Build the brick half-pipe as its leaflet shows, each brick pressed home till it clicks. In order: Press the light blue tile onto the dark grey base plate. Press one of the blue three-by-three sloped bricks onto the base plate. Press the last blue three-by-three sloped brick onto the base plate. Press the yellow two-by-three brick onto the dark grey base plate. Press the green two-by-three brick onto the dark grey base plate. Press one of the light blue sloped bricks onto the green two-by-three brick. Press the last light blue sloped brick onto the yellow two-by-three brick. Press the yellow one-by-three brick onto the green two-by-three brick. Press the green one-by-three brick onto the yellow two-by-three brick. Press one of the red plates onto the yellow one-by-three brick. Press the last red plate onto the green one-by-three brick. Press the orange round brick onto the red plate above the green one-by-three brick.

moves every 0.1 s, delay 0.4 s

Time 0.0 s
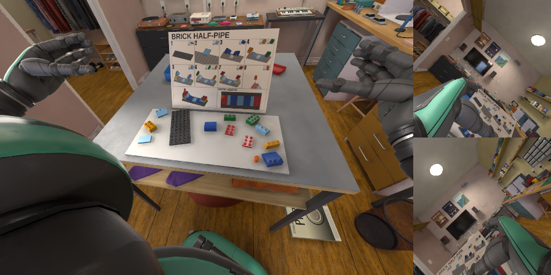C549 R560533317440497580579479558096t515488623i521606624m504606625r487607622l472604602e573601205 L433526335589502545543523413096t515512623i521394624m504394625r487393622l472396602e409581224 E532543

hold
R500496500e495499501 L500497499e502503503
R499489499e488494503 L499490499e506504509
R499482499e484486502 L499483499e507500512
R499476499501500500500e484481503 L499477499501500500500e505493513
R499472499e485479506 L500473499e501489513
R500475500e487479505 L500475500e500487511
R501480500e490479500 L501480501e502486508
R501483500e492479498 L501482501e503486506
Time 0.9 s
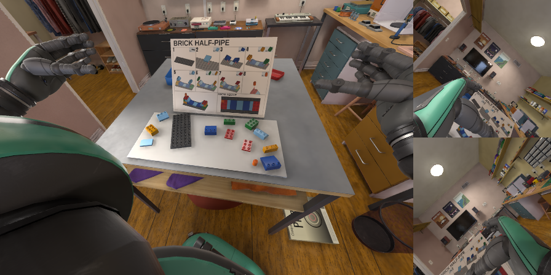C548 R561533319440496580579479558096t515488623i521606624m504606625r487607622l472604602e569604208 L434526336589502545543523413096t515512623i521394624m504394625r487393622l472396602e412588229 E532543

R500481500e491480500 L500481500499500500500e503486507
R500481501e491480501 L500480500e503486507
R500484501499500500500e490480499 L501483501e506487506
R501490501e489482496 L501489501e510490504
R501498501e492491497 Le509497504
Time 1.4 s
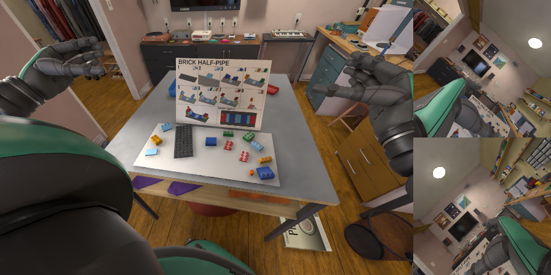C546 R563533322440496580579478557096t515488623i521606624m504606625r487607622l472604602e566605213 L437526341590502545543524413096t515512623i521394624m504394625r487393622l472396602e415594239 E532543

Re496499499 L501500500
hold
L500499501
hold
hold
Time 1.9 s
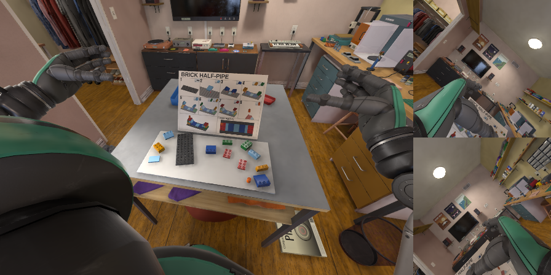C545 R565537325440497580579479558096t515488623i521606624m504606625r487607622l472604602e562605215 L439529344590502545543523413096t515512623i521394624m504394625r487393622l472396602e421597245 E532543

B500504504
B499510511
B498517518
B498523523
B497529529
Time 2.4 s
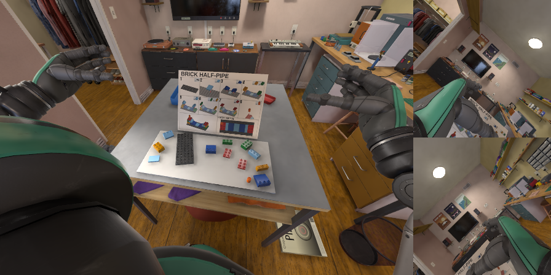C545 R565536325440496580579479558096t515488623i521606624m504606625r487607622l472604602e562605215 L439529344590502545543523413096t515512623i521394624m504394625r487393622l472396602e420597245 E532543

R498499501 B496534535
B496539539
B495542543
B494545547
B494548550
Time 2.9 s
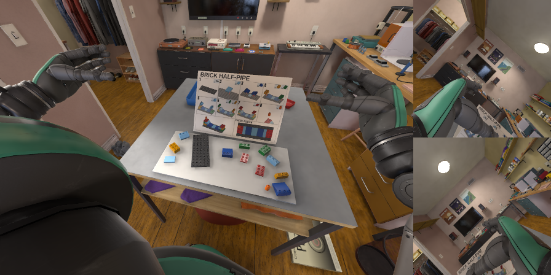C545 R565536325440496580579479558096t515488623i521606624m504606625r487607622l472604602e563605213 L439529344589502545543523413096t515512623i521394624m504394625r487393622l472396602e422597245 E532543

B494550551
B494550552
B494550552
B494550551
B494549549
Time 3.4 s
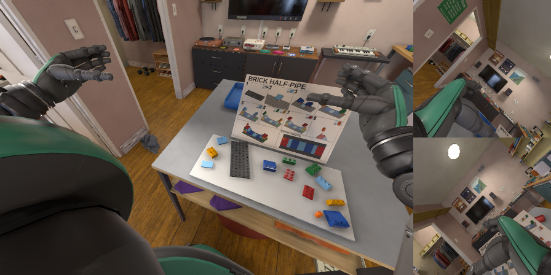C545 R565536325440496580579479558096t515488623i521606624m504606625r487607622l472604602e564605212 L439529344589502545543523413096t515512623i521394624m504394625r487393622l472396602e423597245 E532543

B494546547
B494543544
B495539541
B496534536
B497529530
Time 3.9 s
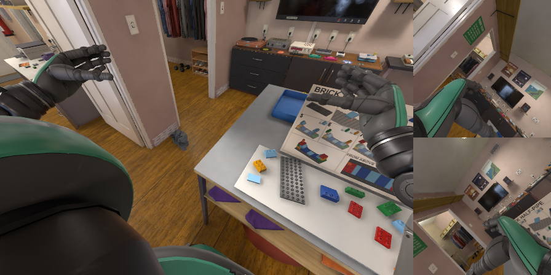C545 R565536325440496580579479558096t515488623i521606624m504606625r487607622l472604602e564605212 L439529344590502545543523413096t515512623i521394624m504394625r487393622l472396602e423597245 E532543

B498524524
B499518518
B499511512
B500505506
hold
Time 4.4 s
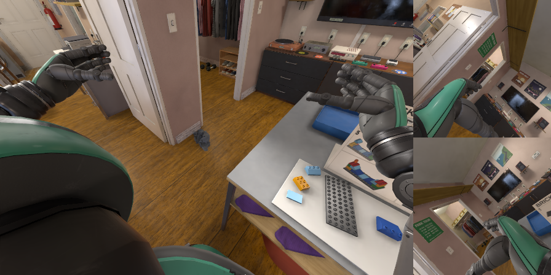C545 R565536325441497580579479558096t515488623i521606624m504606625r487607622l472604602e563605213 L439529344590502545543523413096t515512623i521394624m504394625r487393622l472396602e422597245 E532543

hold
hold
L499500500
hold
hold
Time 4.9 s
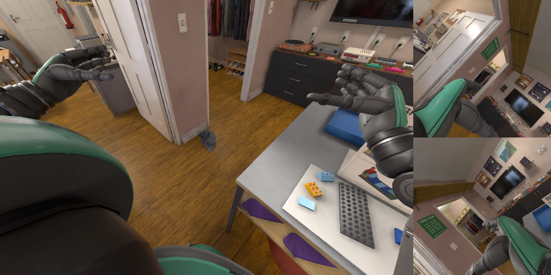C545 R565536325441496580579479558096t515488623i521606624m504606625r487607622l472604602e562605215 L439529344590502545543523413096t515512623i521394624m504394625r487393622l472396602e420597245 E532543

hold
hold
E489499
E467497
E436495
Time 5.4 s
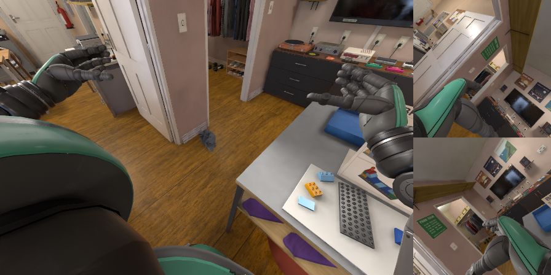C545 R565536325440496580579479558096t515488623i521606624m504606625r487607622l472604602e562605215 L439529343590502545543523413096t515512623i521394624m504394625r487393622l472396602e421597245 E532543

E405492
E378490
E358489
E346488
E343488
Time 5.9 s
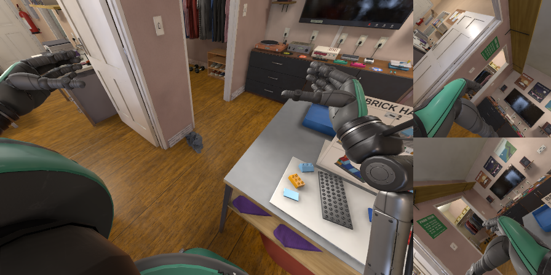C544 R548536334428496569568479570096t515488623i521606624m504606625r487607622l472604602e564605225 L421529331581502559557523421096t515512623i521394624m504394625r487393622l472396602e419597231 E522542

E351488
E368489
E393491
E424494
hold
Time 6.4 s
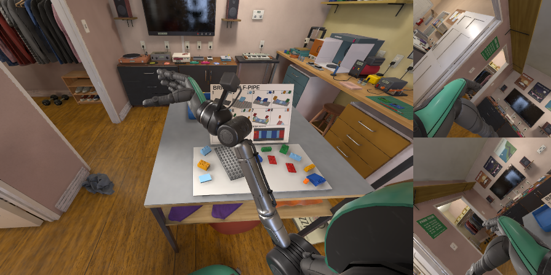C541 R461537336400496498499479598096t515488623i521606624m504606625r487607622l472604602e549607269 L373530244516502599596523484096t515512623i521394624m504394625r487393622l472396602e443599172 E477539

hold
hold
hold
hold
hold
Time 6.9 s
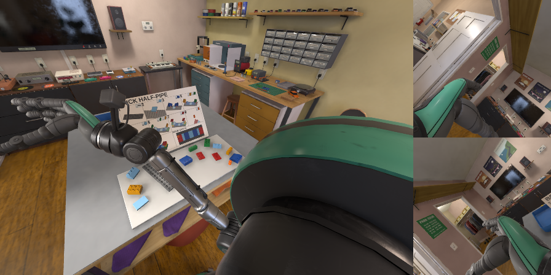C538 R417539305412496452454479586096t515488623i521606624m504606625r487607622l472604602e525608286 L381531183469502595592523530096t515512623i521394624m504394625r487393622l472396602e476600151 E450536

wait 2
Ri499500500m500490500r500497501
Ri497500500m500466493r500476499l501488505
Ri495500500m501445471r501442481l504457504
Ri495500500m502451457r502440455l507437481
Rm502473461r503462450l506450456
Rm501492479l503478459
Rm501498493r501499489l501498475
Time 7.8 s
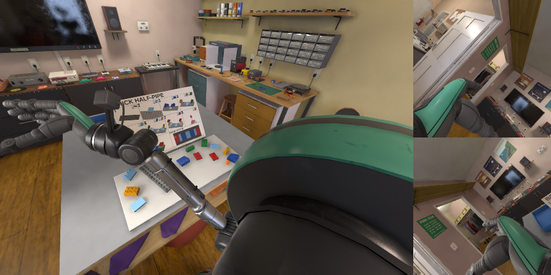C538 R416539304413496451453479586096t515488623i520606624m504593625r487600623l472602604e525608287 L381531181467502595592523531096t515512623i521394624m504394625r487393622l472396602e477600150 E449536

Rm500499495r500500498l500500494
Rr500500495l500500495
Rm500500497r500501496l500501497
hold
Rr500500499
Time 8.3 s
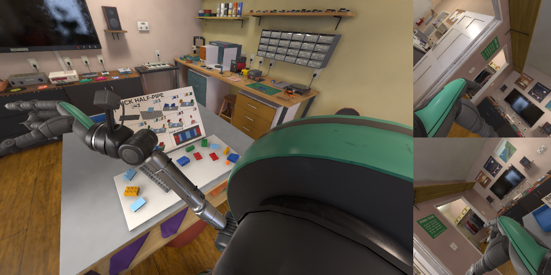C538 R416539304413496451453479586072t515488623i515605624m506544578r490540571l479539564e525608287 L381531181467502595592523531096t515512623i521394624m504394625r487393622l472396602e477600150 E449536

hold
R500501500501500499500
R499505499504499497500e502500503
R498511498509498494500e504499507
R498519498513498491500e506498511
R499525498518496488500e508498515
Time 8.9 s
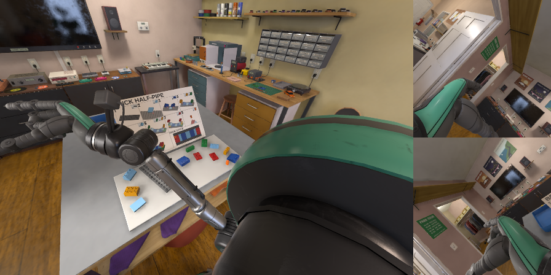C538 R416539304413497451453479586072t515488623i515605624m506543574r490540566l479539559e525608287 L381531181467502595592523531096t515512623i521394624m504394625r487393622l472396602e477600150 E449536

R501531498523494485500e509496519
R504536500528492483500e511494523
R509540502531489482500e513492525
R514542504533486481500e514491526
R519542506534483481500e515488527
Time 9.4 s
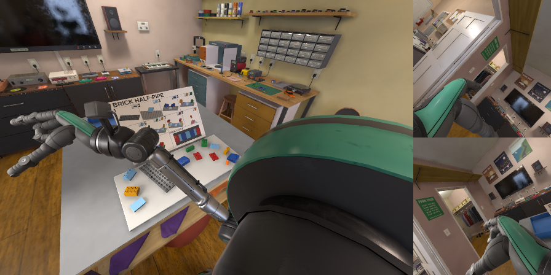C538 R415549303417523449445467576072t515488623i515605624m506543574r490540566l479539559e527607291 L381531181467502595592523531096t515512623i521394624m504394625r487393622l472396602e477600150 E449536

R524540510535480482500e515486528
R528536513534478483500e515485528
R532533515532476483500e514484526
R533527516529474485500e514483524
R533521517526474487500e513482522
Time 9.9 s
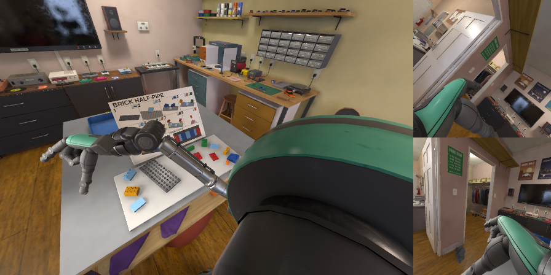C538 R423574305445575463417456533072t515488623i515605624m506543574r490540566l479539559e534603305 L381531181467502595592523531096t515512623i521394624m504394625r487393622l472396602e477600150 E449536

R532516517523475488500e512483519
R529511516518477490500e510485516
R525507513514480492500e509487513
R519505510511484494500e507490510
R513502508507489496500e504492507
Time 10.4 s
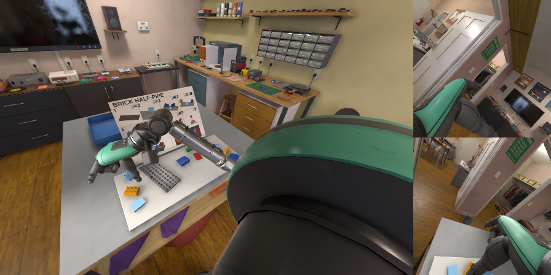C538 R442590315479598496407479470072t515488623i515605624m506543574r490540566l479539559e543594318 L381531181467502595592523531096t515512623i521394624m504394625r487393622l472396602e477600150 E449536

R508501505504493497500
hold
hold
hold
hold
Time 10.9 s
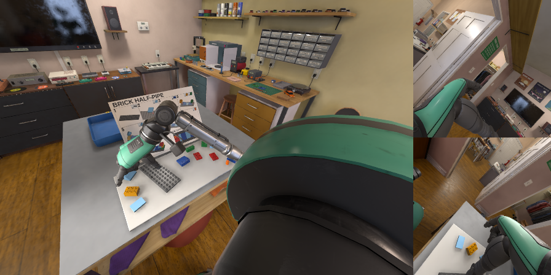C538 R453593322489599513419499441072t515488623i515605624m506543574r490540566l479539559e547587324 L381531181467502595592523531096t515512623i521394624m504394625r487393622l472396602e477600150 E449536

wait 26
R496505499500498500500t500502501i500494502
R490511498500495500500t500507502i500487502
R484517498500492499500t500512501i500484498
R480523497499490499500t500513501i500488496
R478531497499489499500i500491489
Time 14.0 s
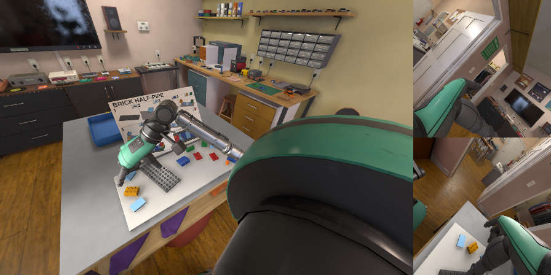C538 R454593322490599514420500440072t515488623i515605624m506543574r490540566l479539559e547587325 L381531181467502595592523531096t515512623i521394624m504394625r487393622l472396602e477600150 E449536

R478537497499490499500i500496492
R483542497500492499500t500502496i500496492
R490543498500494500500t500506492i500498496
R496539499t500509489i500499500
R499533499t500511498i500494499m500500499r500500499l500500499
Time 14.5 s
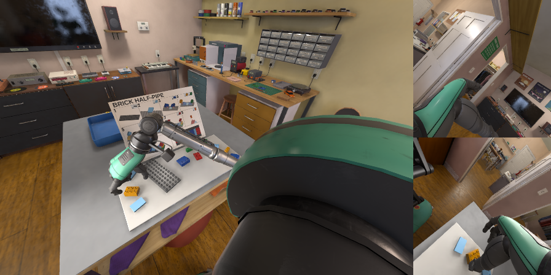C538 R445604320490599511430501428047t515503626i515586620m506543574r490540566l479539559e540589324 L381531181467502595592523531096t515512623i521394624m504394625r487393622l472396602e477600150 E449536

R500525499t500498501i500500499m499500500r499500500l500499500
R500517500t500500496m499500500r499500500
R500508501t500502497i500498500m500500499r500500499l501500500
R500502500t500512496i501490499m501500497r500500497l501501498
Rt499500498i500500499m501500500r501500500l500501500
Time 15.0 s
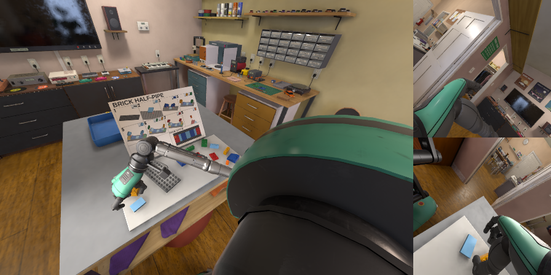C538 R439627319490599509437501422033t515513618i515579613m506544574r490540566l479539559e537593320 L381531181467502595592523531096t515512623i521394624m504394625r487393622l472396602e477600150 E449536

Rt500501499i500499499m501500500r500501500l500500499
R500501500t500494497i499507501m500500502r500500502l500500502
R500508501
R500514501500499500500i500504500
R501516501
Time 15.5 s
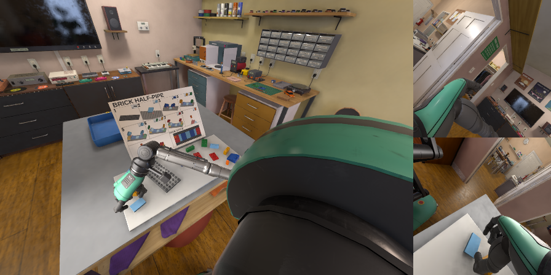C538 R439631319489599509437501422028t515517614i516576611m506543573r490540565l479540558e537594319 L381531181467502595592523531096t515512623i521394624m504394625r487393622l472396602e477600150 E449536

R501514501
R501513501
R501516501i500500502
R501518501
R501519501i500500503
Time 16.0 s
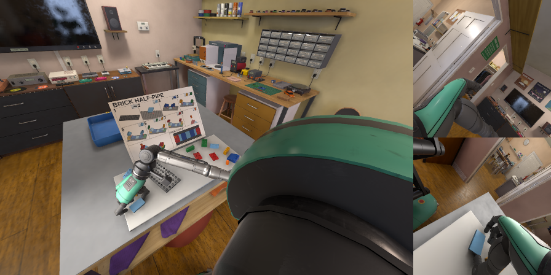C538 R439635320489599509438500422035t515513611i515581611m506543574r490540566l479539560e537594318 L381531181467502595592523531096t515512623i521394624m504394625r487393622l472396602e477600150 E449536

hold
Rt500500503i500500504
hold
Ri500500505
R502518501
R502509500t500500503i500501505
R503500500500499499500
R505500499500498499500t500501502i500502504
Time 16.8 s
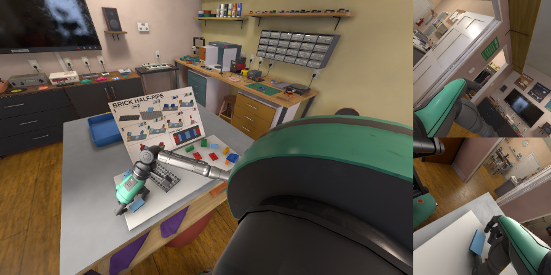C537 R438636321487599509437499422035t515512610i515581610m506543574r490540566l479539560e536595318 L381531181467502595592523531096t515512623i521394624m504394625r487393622l472396602e476600151 E449536

R505501498
R504503498501499498500t500500499i501502501
R503504499t500500498i501501500
hold
Rt501502496i501499497
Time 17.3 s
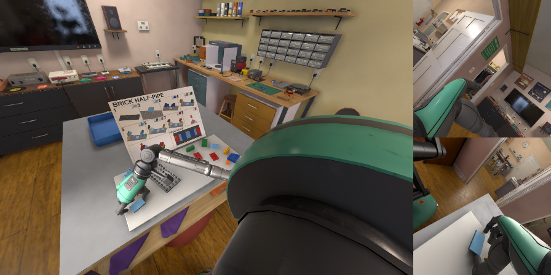C538 R440634319488599508439499421035t515512613i515581614m506543574r490540566l479539560e539594318 L381531181467502595592523531096t515512623i521394624m504394625r487393622l472396602e477600150 E449536

R501504500t501505495i501496494
Ri501495495
Rt501505498i501495497
Rt501505499i501496499
Ri501496500
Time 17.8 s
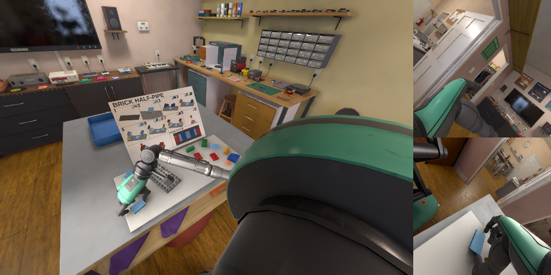C538 R441635319489599508439500421034t516514609i515582612m506543574r490540566l479539560e539594318 L381531181467502595592523531096t515512623i521394624m504394625r487393622l472396602e477600150 E449536

Rt499500500i500498499
Rt499503500i500496499m500500499r500500498l500500498
Rt500503499m500500497r500500497
Rt501505499i501495499l501500497
Rt501506499i501494499m500500497r500500497
Ri501493498m500500497r500500497l501501498
